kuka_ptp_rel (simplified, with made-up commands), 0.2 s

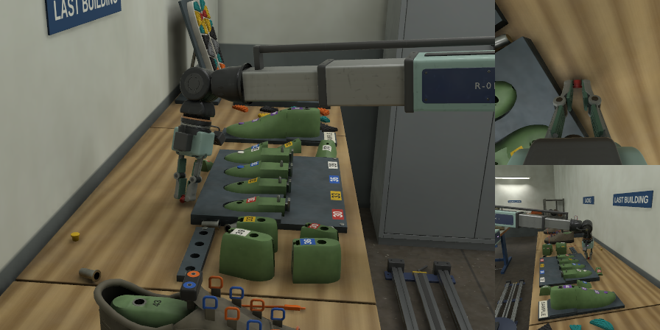R joints 16 84 138 138 16 -81 -83, 780 -144 24, 12 24 -96, 90 -43 0, 15. Torso joints 682. Camera 547 1041 517, 8 -94 -34, -100 -9 2

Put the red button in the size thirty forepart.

PTP_REL {A1 -2.76, A2 1.52, A3 6.7, A4 6.7, A5 -10.09, A6 -2.92, A7 3.30}
GRIP(0.0)
